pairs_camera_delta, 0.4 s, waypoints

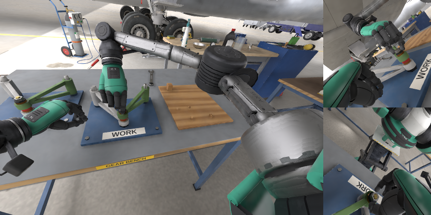R -137 -2 420, -12 77 63, 29 63 -72, 15, tips 15 26 124, 15 68 126, 7 43 74, -10 41 66, -22 39 59. L -266 41 404, 14 28 95, -38 90 -21, 0, tips 15 -41 123, 21 -51 125, 4 -50 125, -12 -51 122, -27 -53 110. Base. Head -31 30. Camera 373, 11 -76 -64

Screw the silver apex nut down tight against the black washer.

R: position x=+0 y=-1 z=+1 rotation rx=+2.8 ry=-12.6 rz=-11.2 thumb thumb_x=+0 thumb_y=-1 thumb_z=+0 index index_x=+0 index_y=+0 index_z=+0 middle middle_x=+0 middle_y=+0 middle_z=+0 ring ring_x=+0 ring_y=+0 ring_z=+0 little little_x=+0 little_y=+0 little_z=+0 | L: position x=+0 y=+0 z=+0 thumb thumb_x=+1 thumb_y=-3 thumb_z=-1 index index_x=+0 index_y=+2 index_z=-1 middle middle_x=+0 middle_y=+0 middle_z=+0 ring ring_x=+0 ring_y=+0 ring_z=+0 little little_x=+0 little_y=+0 little_z=+0 | base forward=+0 left=+0 turn_left=+0.0
